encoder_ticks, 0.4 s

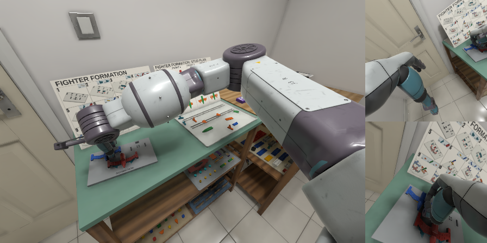R joints 134 33 -106 116 52 -79 99, 727 -19 14, 1 1 -100, 99 -14 1, 0, tips 24 50 132, 28 64 133, 9 56 79. L joints 119 86 -54 138 82 -87 51, 538 345 245, 0 0 -100, -100 0 0, 119, tips 22 14 152, 30 -130 154, 6 -130 154. Torso joints 285. Base. Head -34 36. Camera 247 -49 451, 68 -45 -58, -55 -83 0
3569,2426,837,3371,2642,1150,3174,0,24,50,132,28,64,133,9,56,79,3399,3024,1437,3613,2984,1059,2628,119,22,14,152,30,-130,154,6,-130,154,285,0,0,2048,1665,2454

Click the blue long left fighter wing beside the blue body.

3574,2426,845,3372,2658,1139,3163,0,25,50,132,28,65,134,9,55,84,3400,3024,1438,3613,2986,1058,2628,119,22,14,152,30,-130,154,6,-130,154,284,0,0,2048,1667,2455
